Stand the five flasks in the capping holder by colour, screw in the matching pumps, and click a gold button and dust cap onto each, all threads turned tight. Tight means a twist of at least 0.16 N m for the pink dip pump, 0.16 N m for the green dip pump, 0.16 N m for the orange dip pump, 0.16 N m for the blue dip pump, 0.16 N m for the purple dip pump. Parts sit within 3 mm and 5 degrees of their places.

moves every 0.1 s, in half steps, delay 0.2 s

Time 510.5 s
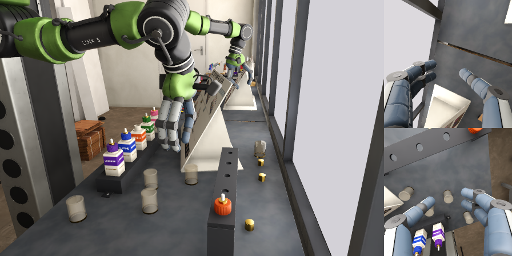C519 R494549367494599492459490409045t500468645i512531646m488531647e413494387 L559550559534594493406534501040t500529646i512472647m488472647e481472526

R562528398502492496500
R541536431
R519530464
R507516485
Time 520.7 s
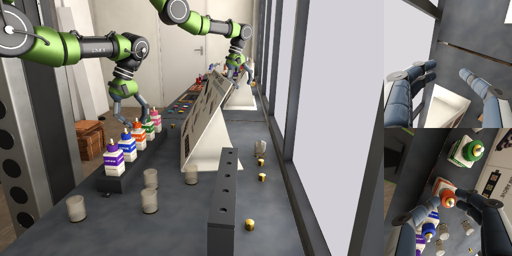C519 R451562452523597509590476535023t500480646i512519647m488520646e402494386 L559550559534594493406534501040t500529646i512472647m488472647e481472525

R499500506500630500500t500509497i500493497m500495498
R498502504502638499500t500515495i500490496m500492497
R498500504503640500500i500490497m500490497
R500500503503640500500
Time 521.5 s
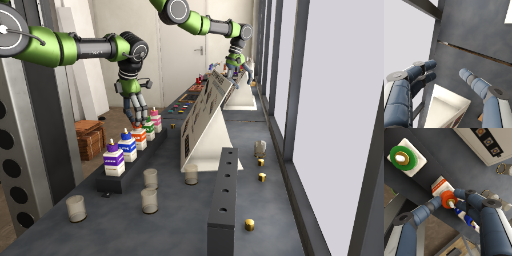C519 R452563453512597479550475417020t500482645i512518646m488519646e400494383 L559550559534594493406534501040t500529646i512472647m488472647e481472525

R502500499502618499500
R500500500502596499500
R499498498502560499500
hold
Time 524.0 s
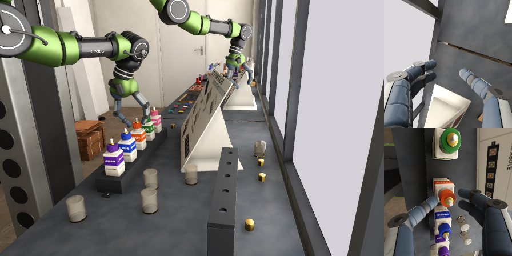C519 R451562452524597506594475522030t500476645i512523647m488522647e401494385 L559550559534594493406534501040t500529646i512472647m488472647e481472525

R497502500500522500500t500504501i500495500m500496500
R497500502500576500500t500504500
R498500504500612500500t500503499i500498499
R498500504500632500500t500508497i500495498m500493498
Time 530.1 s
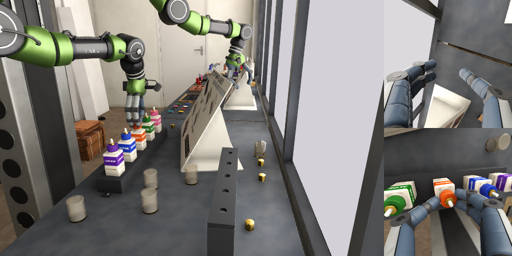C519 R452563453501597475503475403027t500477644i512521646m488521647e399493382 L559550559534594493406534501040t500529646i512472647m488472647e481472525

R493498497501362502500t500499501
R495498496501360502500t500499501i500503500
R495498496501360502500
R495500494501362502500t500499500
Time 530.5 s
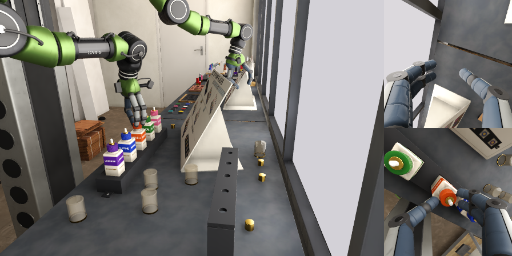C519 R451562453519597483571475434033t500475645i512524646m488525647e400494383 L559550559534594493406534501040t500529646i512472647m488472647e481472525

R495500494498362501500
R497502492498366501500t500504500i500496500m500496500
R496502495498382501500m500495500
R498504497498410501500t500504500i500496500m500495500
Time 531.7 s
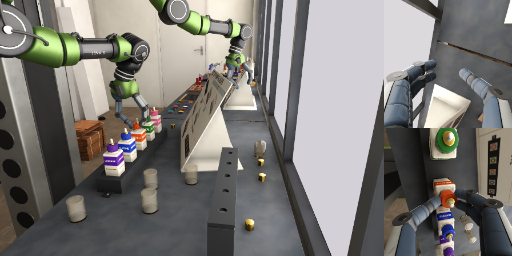C519 R451563453523597492592475470021t500481644i512519646m488519646e401494385 L559550559534594493406534501040t500529646i512472647m488472647e481472525

R501500502502640499500
R501500502502640499500
R503500500502640499500
R502500499502636499500
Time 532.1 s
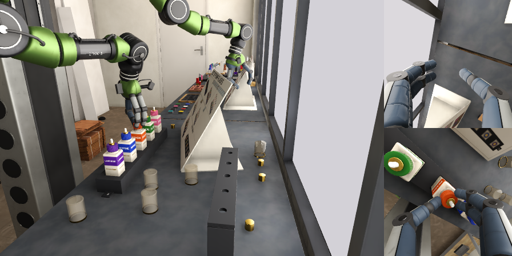C519 R452563453510597477541475412021t500481644i512519646m488518646e400494383 L559550559534594493406534501040t500529646i512472647m488472647e481472525

R502498499502620499500
R500498500502596499500
R500498500502560499500t500509497i500492497m500491497
R500498500502530499500t500507498i500494498m500493498
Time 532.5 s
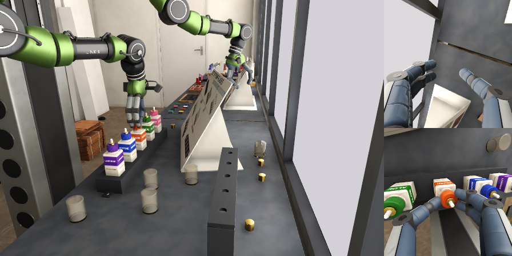C519 R452564453493597476474475407021t500481644i512519646m488518646e399493382 L559550559534594493406534501040t500529646i512472647m488472647e481472525

hold
R497500500
hold
hold
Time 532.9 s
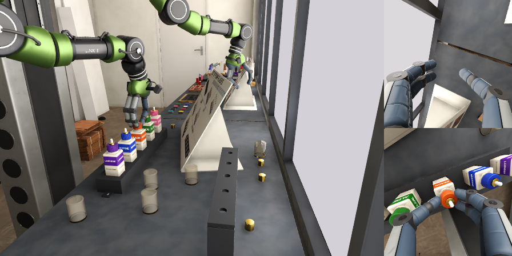C519 R452564453490597478461476411021t500481644i512519646m488518646e399493382 L559550559534594493406534501040t500529646i512472647m488472647e481472525

R496498498500498500500t500504499i500497499m500496499
R496498498500492500500t500499500i500499500m500499500
R496498498500472500500t500498500i500501500m500502500
R496496498500446500500t500498500i500503500m500503500
R494496499500412500500t500497500i500504500m500504500
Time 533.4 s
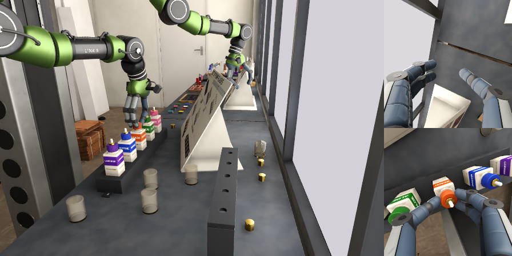C519 R452563453491597478466476409024t500479645i512520646m488519647e399493382 L559550559534594493406534501040t500529646i512472647m488472647e481472525

R492494499500386500500t500497500
R492496499500370500500m500503500
R492496499500364500500t500498500i500502500m500503500
R493498497500362500500
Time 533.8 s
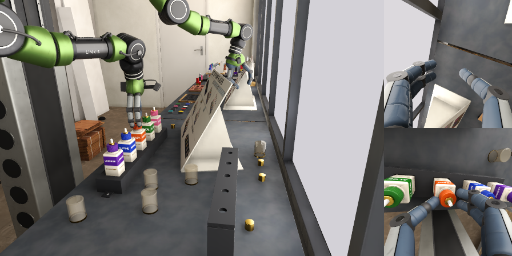C519 R451563453506597476521475406031t500476645i512523646m488523647e399493382 L559550559534594493406534501040t500529646i512472647m488472647e481472525

R495498496501360502500t500498500
R495500496501360502500t500499501
R495500494500362503500
R495500494498362501500i500501500
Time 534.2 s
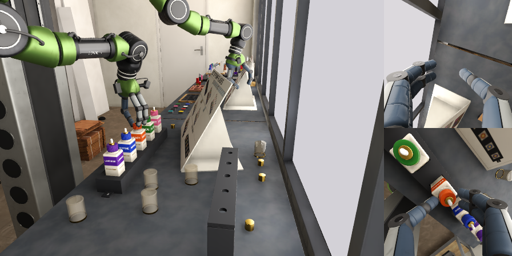C519 R451563453522597488583475450034t500474645i512525646m488525647e400494384 L559550559534594493406534501040t500529646i512472647m488472647e481472525

R497500492498366501500t500504500i500497501m500496500
R496502495498382501500t500506500i500496501m500495500
R498504497500410503500m500495500
R497504500500464500500t500505500i500494500m500495500
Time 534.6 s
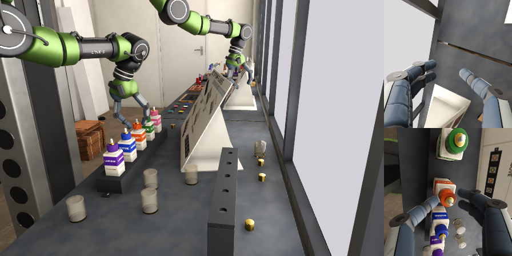C519 R451563452524597506594475523029t500477646i512523647m488523647e401494385 L559550559534594493406534501040t500529646i512472647m488472647e481472525

R497502500500522500500t500502500i500498500m500499500
R497502502500576500500t500505498i500496498m500497499
R498502504500612500500t500509496i500494497m500493497
R499500506500632500500t500512495i500491497m500491497
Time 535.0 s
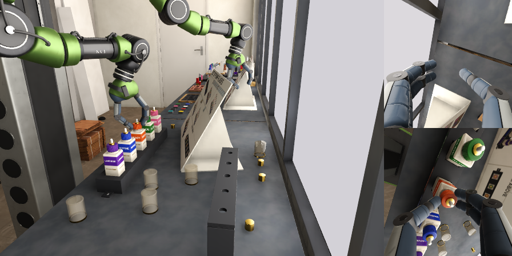C519 R451563452524597506594476524023t500480646i512520647m488520647e402494386 L559550559534594493406534501040t500529646i512472647m488472647e481472525

R499500506500638500500t500512496i500491497m500491497
R499500506502640499500t500512496i500490497m500490497
R500500503502640499500
R501500502502640499500
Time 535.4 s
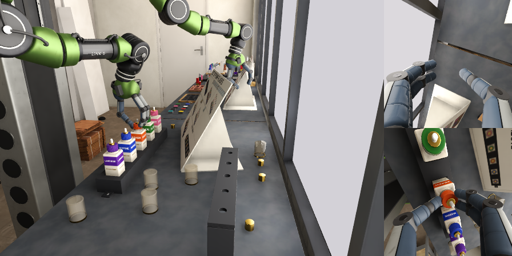C519 R451564453520597485579475444020t500482644i512519646m488519646e401494385 L559550559534594493406534501040t500529646i512472647m488472647e481472525

R501500502503640500500t500511496
R503500500502640499500
R502500499502636499500
R502500499502620499500
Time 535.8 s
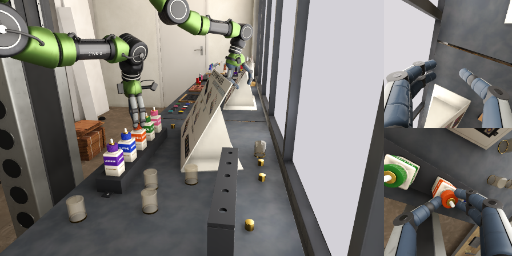C519 R452564453505597476523475406020t500482644i512519646m488519646e399494383 L559550559534594493406534501040t500529646i512472647m488472647e481472525

R500498500502596499500
R500498500502560499500
R499498498500530497500
hold
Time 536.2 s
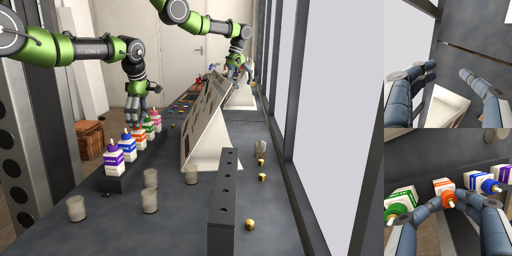C519 R452564453491597477466476409020t500482644i512519646m488519646e399493382 L559550559534594493406534501040t500529646i512472647m488472647e481472525

R497498500
hold
hold
R497500500500498500500t500506498i500495498m500495498
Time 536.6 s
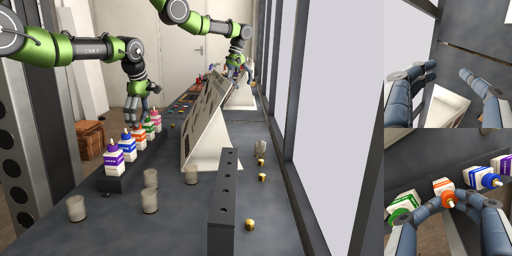C519 R452564453491597478461476411020t500482644i512519646m488519646e399493382 L559550559534594493406534501040t500529646i512472647m488472647e481472525

R497498500500492500500t500499500i500499500m500499500
R496498498500472500500t500498500i500502500m500502500
R496496498500446500500t500498500i500503500m500503500
R493494497500412500500t500497500i500504500m500504500
R492494499500386500500t500497500i500504500m500504500
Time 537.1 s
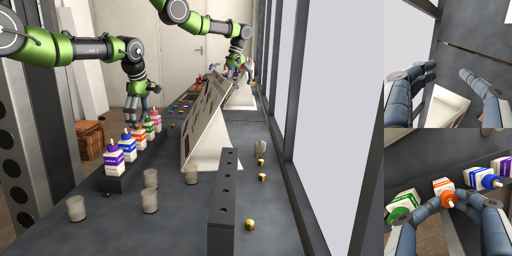C519 R452564453493597477469476408024t500480645i512520646m488520646e399493382 L559550559534594493406534501040t500529646i512472647m488472647e481472525

R492496499501370502500t500497500
R492498499501364502500t500499500m500501500
R493498497501362502500t500498500m500501500
R495498496500362500500
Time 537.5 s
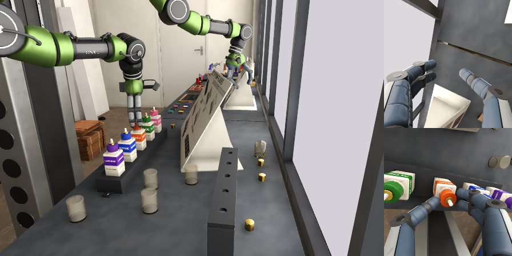C519 R451563453510597477540475412031t500476645i512525646m488524646e399494383 L559550559534594493406534501040t500529646i512472647m488472647e481472525

R495498496500362500500t500498500
R494500495501362502500i500501500m500501500
R495500494500362503500
R497502492498364501500t500503500i500496500m500496500
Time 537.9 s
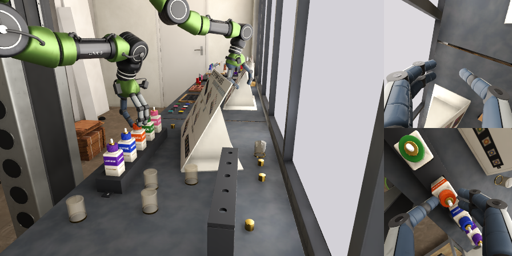C519 R451563453523597490587475458033t500474645i512525646m488525646e400494384 L559550559534594493406534501040t500529646i512472647m488472647e481472525

R498502494498382501500
R498504497498408501500t500504500i500495500m500496500
R497502500498466501500t500504500i500495500m500496500
R496502501500522500500i500495500m500496500
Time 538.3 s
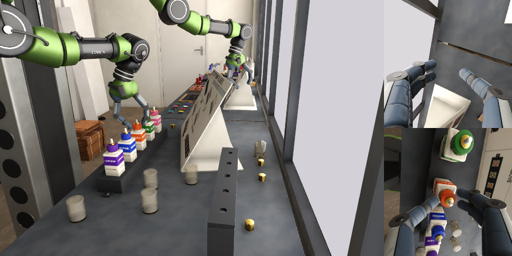C519 R451563452523597508593475529028t500477645i512522646m488522646e402494386 L559550559534594493406534501040t500529646i512472647m488472647e481472525

R497502502500578500500t500504500m500496500
R497502502500612500500t500501500i500499500m500499500
R498500504500630500500t500507498i500496498m500495498
R498500504500638500500t500512496i500492497m500491497
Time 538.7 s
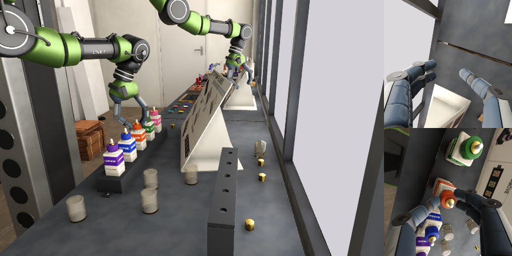C519 R451564453524597502597476507023t500479645i512518647m488519647e401494386 L559550559534594493406534501040t500529646i512472647m488472647e481472525

R501500504502640499500t500512495i500491496m500490496
R501500504502640499500t500513496i500490497m500489497
R502500503502640499500t500512496
R501500502502640499500
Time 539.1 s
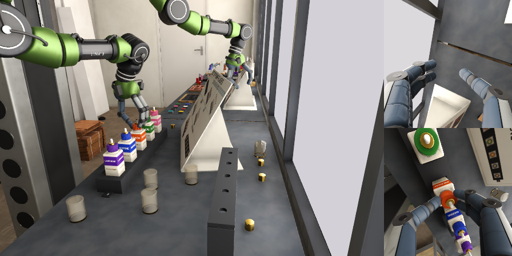C519 R451564453520597485579475444020t500481644i512517646m488519646e400494384 L559550559534594493406534501040t500529646i512472647m488472647e481472525

R503500500502640499500m500489496
R502500499502636499500
R502500499503618498500
R500500500503596498500
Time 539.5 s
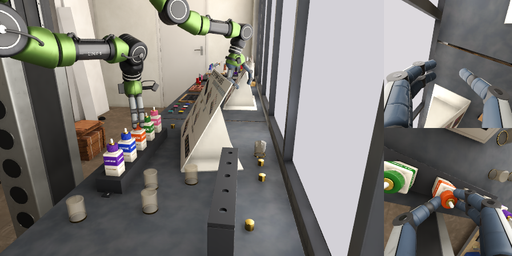C519 R452564453503597475513475404020t500481644i512517646m488518646e399494383 L559550559534594493406534501040t500529646i512472647m488472647e481472525

R500500500502560499500
hold
R497500500500510500500
hold
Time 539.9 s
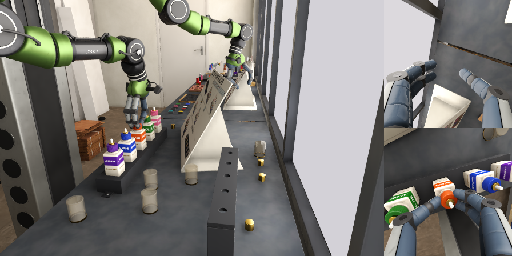C519 R452564453490597478463476410020t500481644i512517646m488518646e399493382 L559550559534594493406534501040t500529646i512472647m488472647e481472525

hold
hold
R497500500500498500500t500506498i500495498m500494498
R496498498500492500500t500501500i500499500m500499500
R496498498500472500500t500498500i500501500m500501500
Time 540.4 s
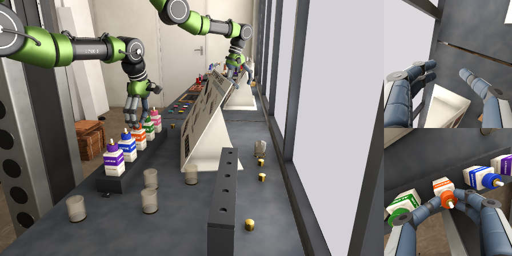C519 R452564453490597478462476411020t500481644i512517646m488519646e399493382 L559550559534594493406534501040t500529646i512472647m488472647e481472525

R494496499500446500500t500497500i500503500m500503500
R494496499499412498500t500497500i500504500m500504500
R493494497500386500500t500495500i500506500m500505500
R493496497500368500500t500495500
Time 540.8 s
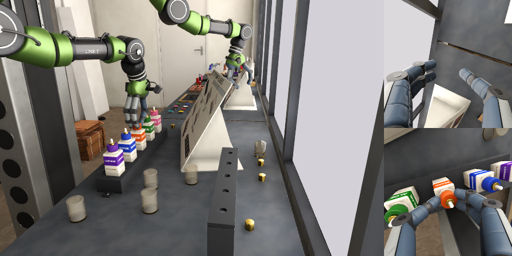C519 R452564453495597476479475405025t500478645i512520646m488521647e399493382 L559550559534594493406534501040t500529646i512472647m488472647e481472525

R493496497501362502500t500497500
R493498497501360502500
R493498497501360502500t500500501
R495500496501360502500
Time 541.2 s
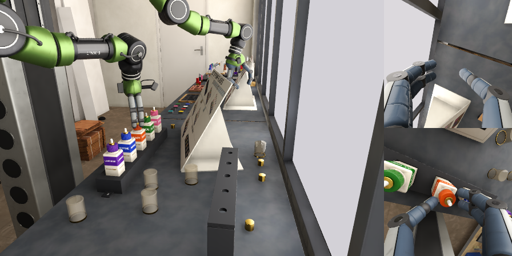C519 R451563453513597478549475417034t500474645i512525647m488525647e400494383 L559550559534594493406534501040t500529646i512472647m488472647e481472525

R494502495501362502500t500503500i500496500m500496500
R495504494501380502500t500511500i500489500m500489500
R496504495498404501500t500506498i500496499m500495499
R496502498498440501500t500502500i500498500m500498500
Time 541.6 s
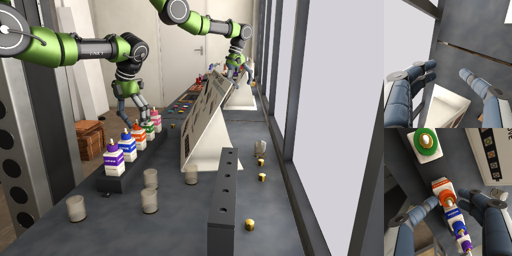C519 R451563453524597495594475478031t500475645i512523647m488523647e401494385 L559550559534594493406534501040t500529646i512472647m488472647e481472525

Rt500505499i500495499m500496499
R497500500500490500500t500514495i500487496m500488496
Rt500523490i500481493m500481493
Rt500524489i500480492m500480492
